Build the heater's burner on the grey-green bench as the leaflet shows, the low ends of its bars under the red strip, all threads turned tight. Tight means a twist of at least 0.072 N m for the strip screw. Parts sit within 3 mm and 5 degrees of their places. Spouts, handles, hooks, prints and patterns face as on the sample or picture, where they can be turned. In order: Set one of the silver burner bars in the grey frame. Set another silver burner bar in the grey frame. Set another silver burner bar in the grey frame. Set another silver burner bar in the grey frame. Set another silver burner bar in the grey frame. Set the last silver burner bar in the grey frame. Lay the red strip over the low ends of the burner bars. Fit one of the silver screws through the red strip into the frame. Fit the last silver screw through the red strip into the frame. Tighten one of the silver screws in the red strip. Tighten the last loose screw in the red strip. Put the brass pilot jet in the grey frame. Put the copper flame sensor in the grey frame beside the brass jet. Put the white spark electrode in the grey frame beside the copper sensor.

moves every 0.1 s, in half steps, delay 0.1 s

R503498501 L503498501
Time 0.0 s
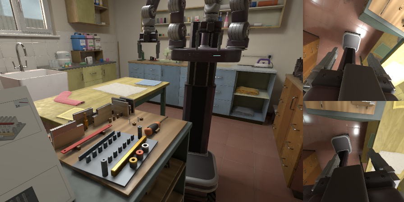C519 R495521497501600499403501525094e524410531 L570509470499600500403499524094e610410507

B502501500
B507505500
B515511501
B523517501
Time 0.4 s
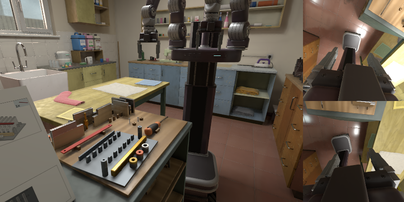C519 R496521494501600499403501525094e526410527 L571509468500600500403500524094e612410504

B531522501
B537527501
L502502495 B543531502
B547534502
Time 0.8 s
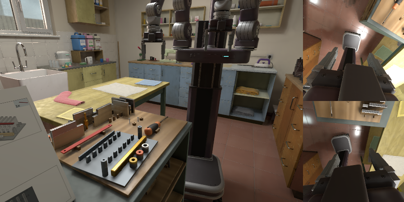C519 R504521476501600499403501524094e533410510 L579509450499600500403499523094e619410487

B551536502
B555539502
B557541502
B558542502
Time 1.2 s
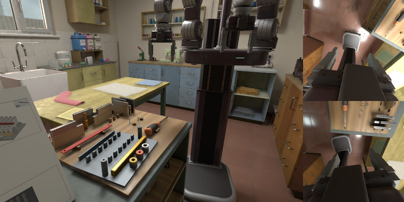C519 R514521449501600499403501524094e543410483 L590509423500600500403500523094e630410461

B558541502
B556540502
B554539502
B551537502
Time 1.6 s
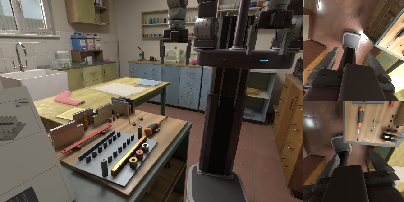C519 R526521420501600500403501523094e554410455 L602509395499600500402499522094e641410433

B547533501
B542529501
B536526501
B529521501
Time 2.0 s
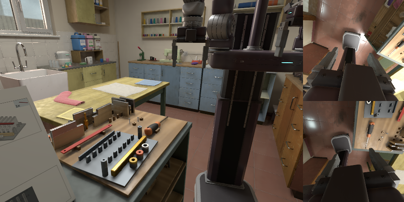C519 R535521399501600500403501523094e563410434 L611509374499600500402499522094e650410413

B521516501
B514510501
B507505500
B506500498
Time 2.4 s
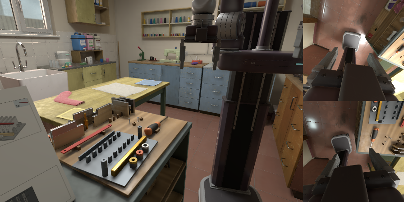C519 R539521392500600500403500523094e567410427 L614509367499600500402499522094e653410405

B513496494
B524493488
B535491482
B545488477
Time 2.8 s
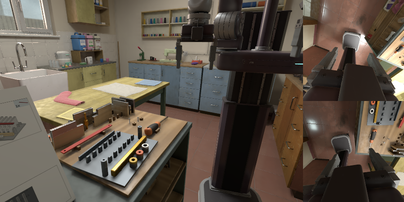C519 R532521388500600499403501526094e561410420 L607509361499600500403499525094e647410396

B553486474
B558484471
B561483469
B562482469
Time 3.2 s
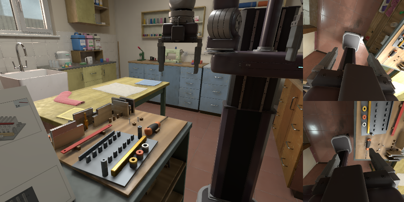C519 R515521373501600499406501534094e546410405 L587509340499600500406499533094e630410373

B561483469
B558484471
B553486473
B546488477
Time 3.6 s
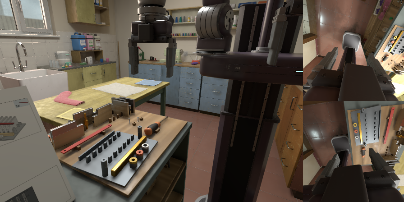C519 R497522363501600500409501541094e534410393 L567509324500600500408500540094e615410356

B537490481
B527493487
B515496492
hold
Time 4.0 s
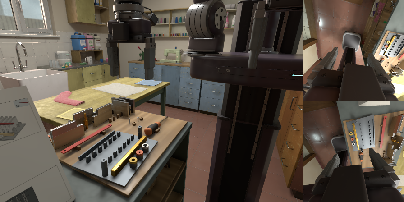C519 R486522356501600499411501545094e523410384 L553509314500600500410500545094e602410343

hold
hold
hold
hold
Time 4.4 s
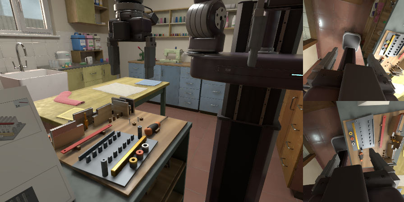C519 R487521358500600499411501546094e522410384 L554509315499600500411499545094e601410342

hold
hold
hold
hold
